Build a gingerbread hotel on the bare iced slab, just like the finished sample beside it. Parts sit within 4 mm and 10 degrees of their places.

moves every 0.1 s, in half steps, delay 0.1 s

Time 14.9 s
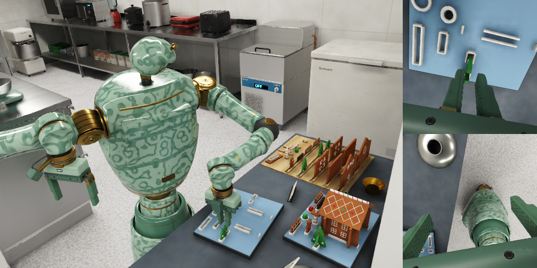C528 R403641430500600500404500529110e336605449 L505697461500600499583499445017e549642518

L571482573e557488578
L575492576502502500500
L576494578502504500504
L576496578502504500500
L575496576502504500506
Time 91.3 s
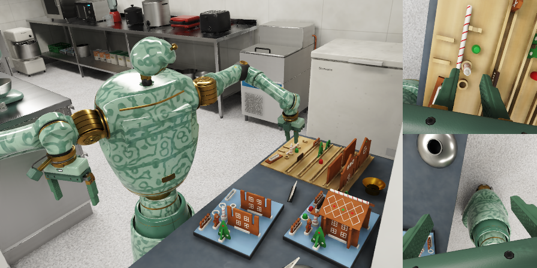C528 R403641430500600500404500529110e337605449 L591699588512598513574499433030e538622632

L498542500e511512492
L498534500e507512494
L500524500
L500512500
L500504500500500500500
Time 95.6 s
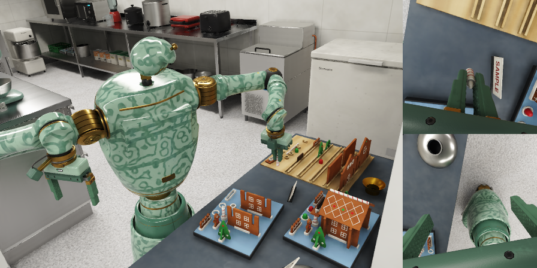C528 R403641430500600500404500529110e337605449 L563685531511598514579500439011e568621592

L419490425500496500500
L420490429500494502500
L417492434
L411492437498496500500
L408492440498496500500
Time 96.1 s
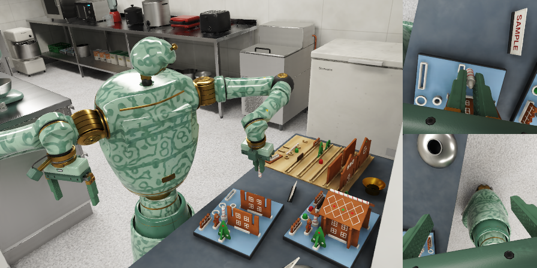C528 R404641430500600500404500529110e337605449 L539682509511598515582500442011e572618562

L407500448
L411514455498498502500
L430546470
L457576482498498500500
L482578494
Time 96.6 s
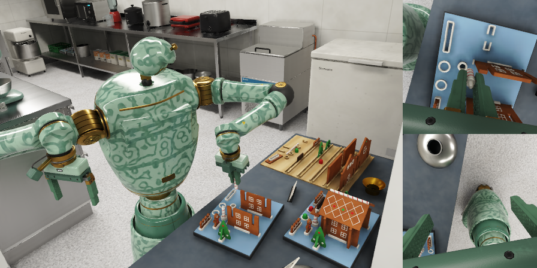C528 R403641430500600500404500529110e337605449 L516686496510598515583500444011e564618534

L494560499
L500532502
L500510502
hold
hold
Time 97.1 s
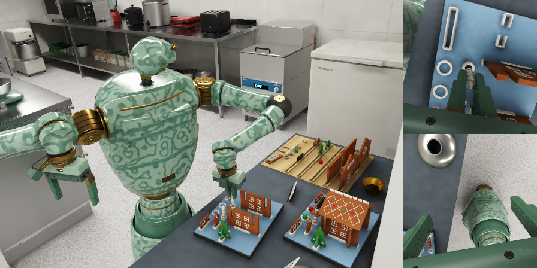C528 R403641430500600500404500529110e337605449 L514699495510598514583499445011e563628532

L500502500
L500506502500500502500
L500508502
L500510502
L500510500
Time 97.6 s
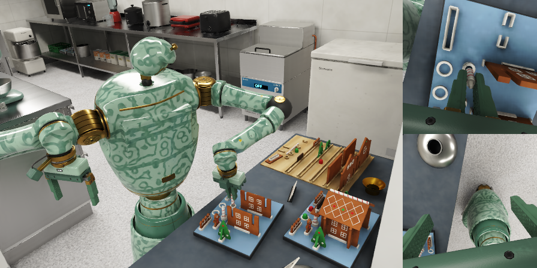C528 R403641430500600500404500529110e337605449 L514700495509599514583500445011e563629532

L498510500
L498508502
L500508502
L500510500
L500510500
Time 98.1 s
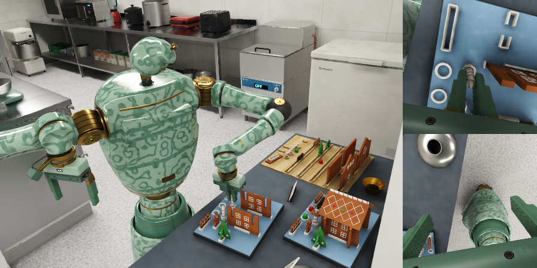C528 R403641430500600500404500529110e337605449 L514703495509599514583500445011e562631532

L500508500
L498508500
L498508500
hold
hold
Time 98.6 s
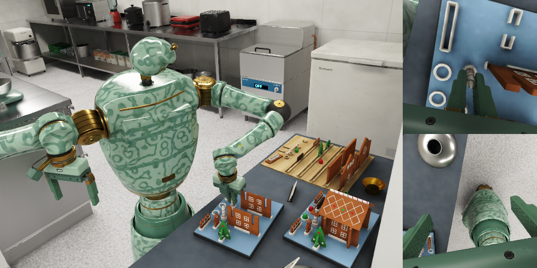C528 R403641430500600500404500529110e337605449 L514706495509598515583500445011e562632532

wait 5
L500500500500500500511
hold
hold
L500484502
L500460502
L502432502
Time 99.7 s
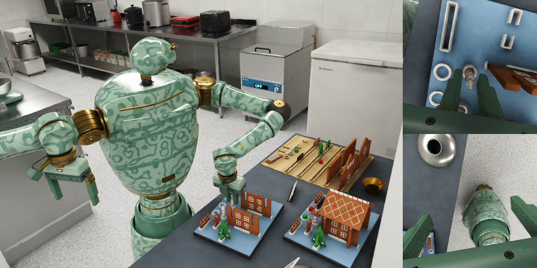C528 R403641430500600500404500529110e337605449 L514704495509598515583500445022e562632532

L503408504500500502500
L520412518502500508500
L545434540504502518500
L564466560505504523500
L570496571501506524510
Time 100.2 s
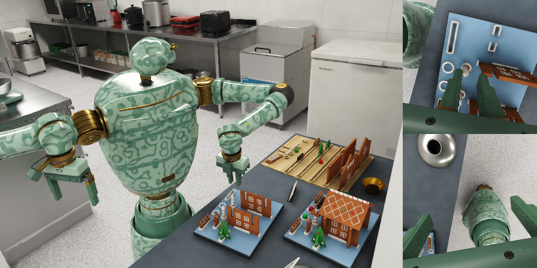C528 R403641430501600500404500529110e336605449 L519684499503599515583506444022e567618542

L569514577499506523500
L566520580496504519510
L564520582493504514500
L563518585492504510500
L559518586491506506500
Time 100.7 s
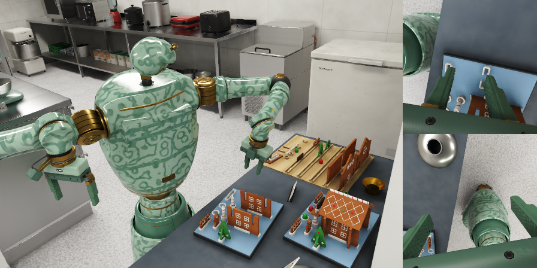C528 R403641430501600500404500529110e336605449 L537687519485598512577520440042e571623580

L557520588490508502500
L556520590490508500500
L554518593491508496500
L550518594492508493500
L547518594492510491500
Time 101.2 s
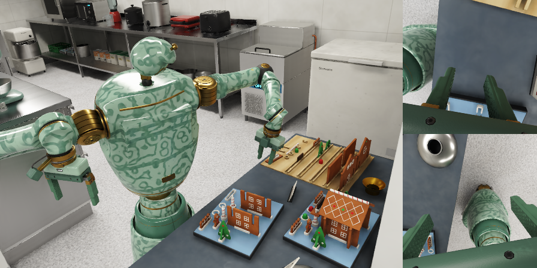C528 R403641430501600500404500529110e336605449 L553692544483598504573515433042e558620611

L545518595494510489500e430486576
L543518597495512487500e427496569
L539524598497512486500e428500558
L536532595499512484500
L525538572501510485500
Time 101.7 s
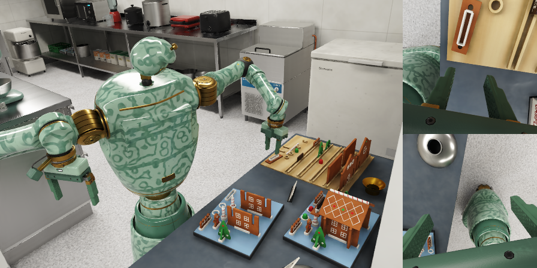C528 R403641430500600500404500529110e337605449 L565698570493600500567504426042e539616631

L513544542502506491500
L506534517501504496500
L503516505
L500502500500500500500
hold
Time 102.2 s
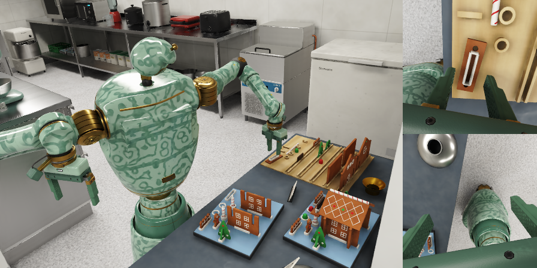C528 R404641430500600500404500529110e337605449 L569707581501600500563500422042e534617635

hold
L500508498
L500520498e509512494
L500530498e511514494
L500534500e511512494
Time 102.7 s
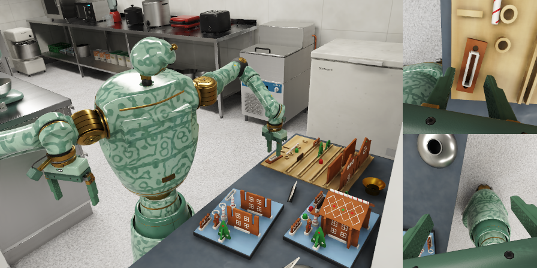C528 R403641430500600500404500529110e337605449 L569709581500600500563500422042e535618634

L500530500
L500522500
L500514502
hold
hold
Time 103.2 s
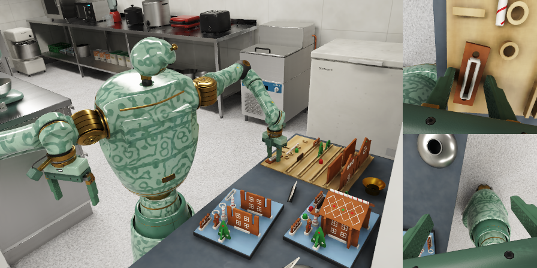C528 R403641430500600500404500529110e337606449 L569716581500600500563500422042e538620632

L498498500500500500497
hold
L500500500500500500497
hold
L500500500500500500497
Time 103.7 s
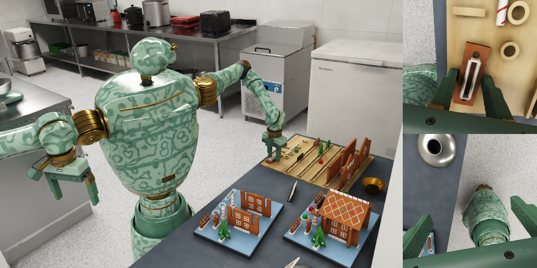C528 R403641430500600500404500529110e337606449 L569716581500600500563500422036e538620632

hold
L500498500500500500497
hold
L498500502500500500497
hold
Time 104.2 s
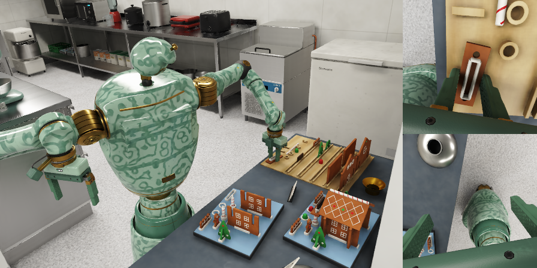C528 R403641430500600500404500529110e337606449 L569716580500600500563500422030e538620632

L500500500500500500497
L500500500500500500497
L500500500500500500497
hold
hold
L500488500500500500497
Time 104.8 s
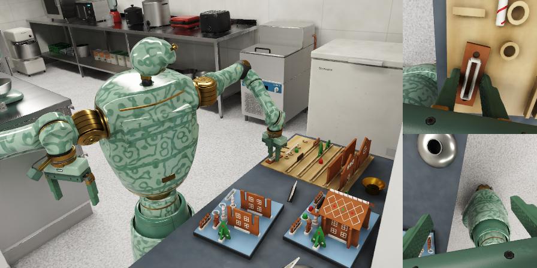C528 R403641430500600500404500529110e337606449 L569716581500600500563500422029e538620632

L500472500
L500454500e479492515
L500442502
L500428500
L498424500e473478516
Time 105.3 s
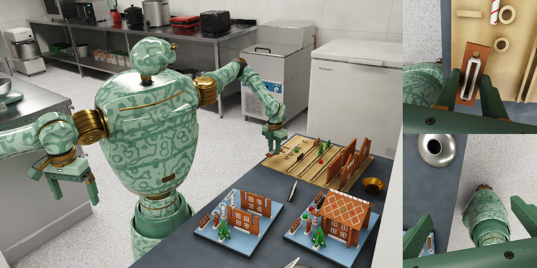C528 R403641430500600500404500529110e337605449 L569705581500600500563500422029e534618635

L500436500e478486513
L500454500
L500476500
L500492500
hold
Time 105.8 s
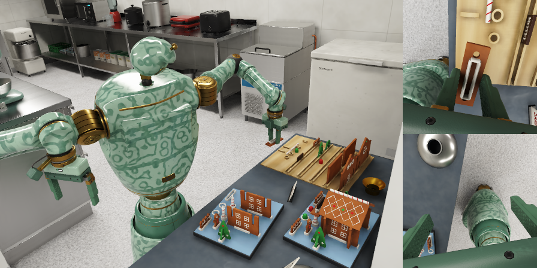C528 R403641430500600500404500529110e337605449 L569693581500600500563500422029e530614637

hold
hold
B499505498
B496514495
B493523492
B491531489
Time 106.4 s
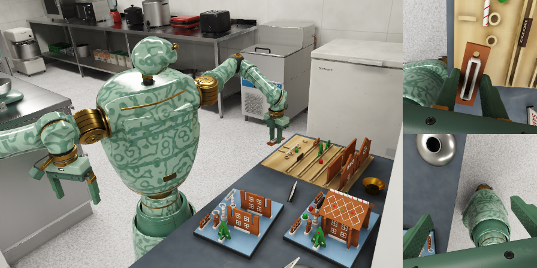C528 R404641432501600501405500530110e338605451 L570692581500600500563500422029e532614638

B490537487
B489541485
B488542485
B489540485
B490536487
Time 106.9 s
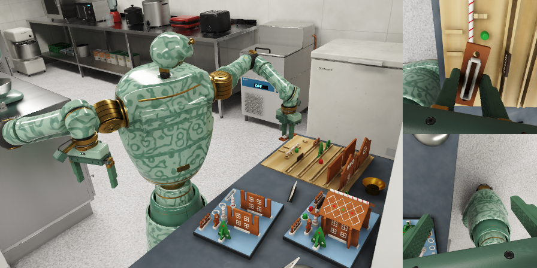C528 R413641451500600500406500535110e347605471 L588693591500600500558500419029e550614648

B491531489
B493523492
B496513495
hold
hold
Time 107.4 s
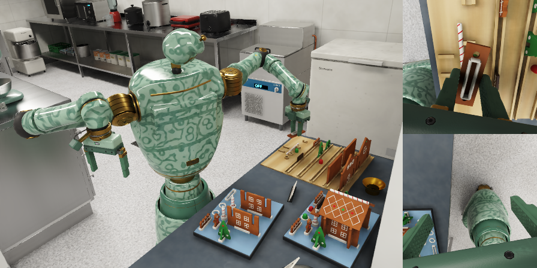C528 R419640461500600500407500538110e354605486 L598693596500600500556500417029e564614655

hold
L501500502
hold
hold
hold
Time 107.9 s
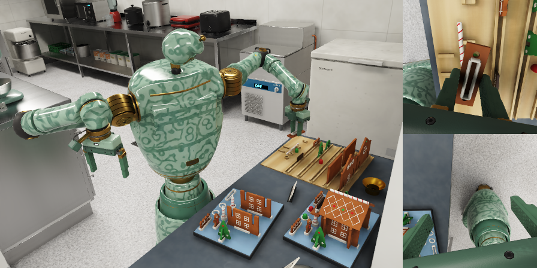C528 R419641461500600500407500538110e354605486 L597693596500600500556500417029e564614655

L500476492
L502456479
L502458447500498500500
L501470416500496500500e562504451
L496484399500494500500e575514437
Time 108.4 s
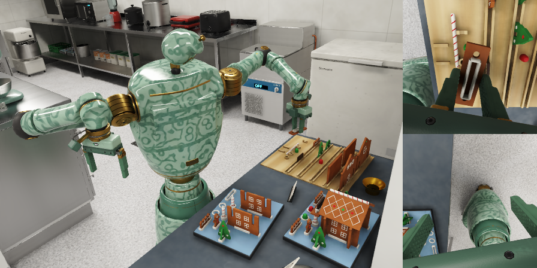C528 R418641461500600500407500538110e354605486 L597685587500600500557500417029e567612653

L488494393500494500500e577516426
L480498395500494500500e573516419
L472498396500492500500e566522415
L464498398500490500500
L458498400498490501500
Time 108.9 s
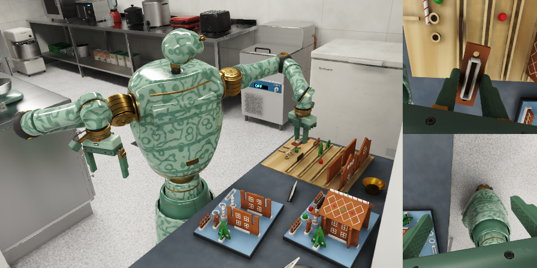C528 R419641461500600500407500538110e354605486 L592684559500600501562500421029e587616632

L455498403498492501500
L449498405500492500500
L444498408500490500500
L439496410497490499500e519514392
L433496414497490499500e510510392
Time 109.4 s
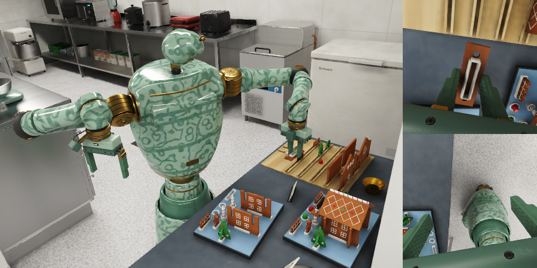C528 R419641461500600500407500538110e354605486 L579683532500600501568501427029e598624605

L430496417500490500500
L426498423500490500500
L424498423498490501500
L419498429498490501500
L416498432498490501500
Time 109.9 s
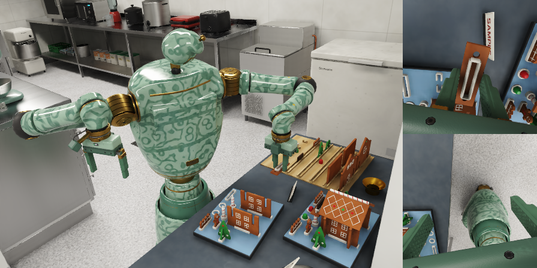C528 R419641461500600500407500538110e354605486 L561683512500600501574500433029e597627574

L411498437498490501500
L408496441498492501500
L404498448498492501500
L402498455498492501500
L400496462498494501500
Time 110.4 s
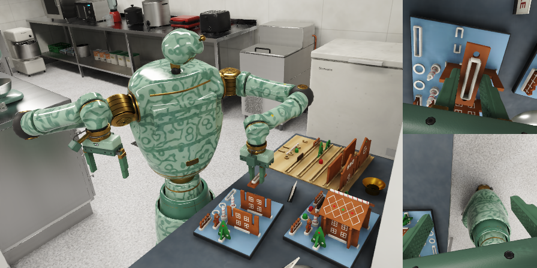C528 R418641461500600500407500538110e354605486 L534683494500600500580500441029e587626548

L398500469500494500500
L406520479
L419542488498496501500
L448552495
L481550500e486546496
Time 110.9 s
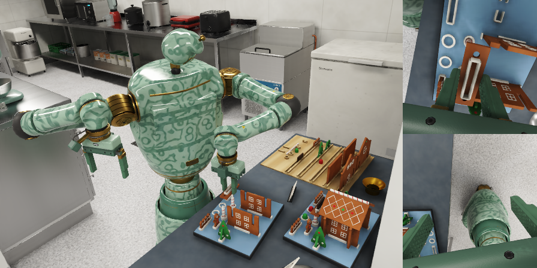C528 R418641461500600500407500538110e354605486 L511687488501600500583499444029e570626529

L498530501
L501510502
L501500502
hold
hold
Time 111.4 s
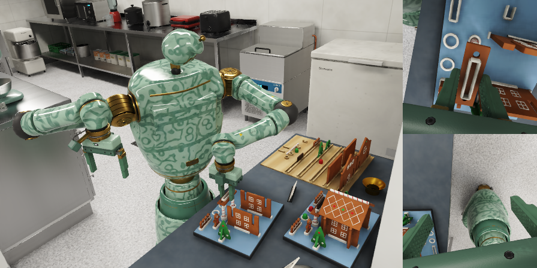C528 R418641461500600500407500538110e354605486 L508694487500600500583499444029e568633528

L503502501501500502500
L501506502
L501508504
L501510504
L503510501
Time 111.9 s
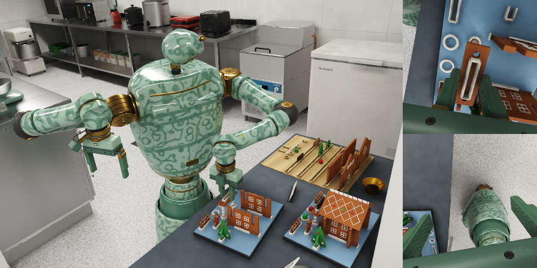C528 R418641461500600500407500538110e354605486 L509695488499600500583500445029e568634529

L501508502
L501508502
L500508500
L500508500
L498508501
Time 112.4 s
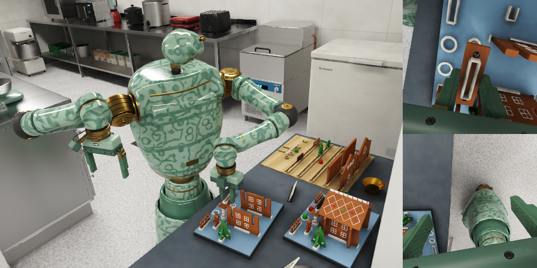C528 R418641461500600500407500538110e354605486 L509698488500600500583500444029e568635529

L498508501
L501508502
L501506502
hold
hold
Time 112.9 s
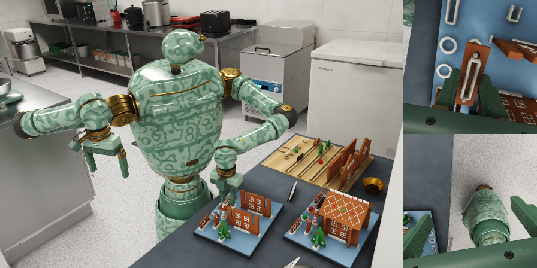C528 R418641461500600500407500538110e354605486 L509700488500600500583500445029e568637530

L500500500500498500511
hold
L500498500500500500500
hold
L501484502
L501462502
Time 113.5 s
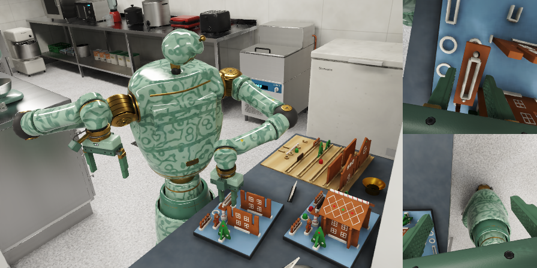C528 R418641461500600500407500538110e354605486 L509700488499600500583500445040e568637530

L517444507
L547436515
L575446527500502500500
L593468536
L600490544502504499500
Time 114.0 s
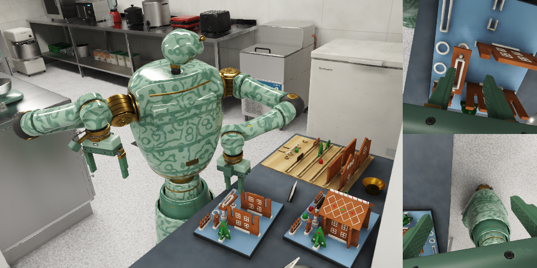C528 R418641461501600500407500538110e354605486 L518687491499600499583500445040e576627535

L600504551502504499500e563510589
L597510558502504499497
L594512561502504499500
L589514564500504500497
L587516569500504500500
